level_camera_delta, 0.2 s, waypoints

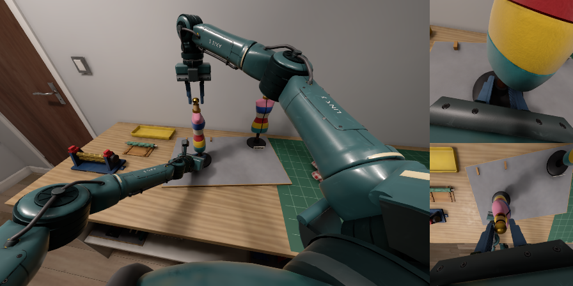R -70 200 521, 0 100 0, 100 0 8, 33. L -72 485 521, 33 47 82, 93 0 -37, 31. Base. Head -28 38. Camera 524, 0 61 79, 100 0 0

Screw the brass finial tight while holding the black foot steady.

R500500500500446500500 L500500500500500500489 B500500500
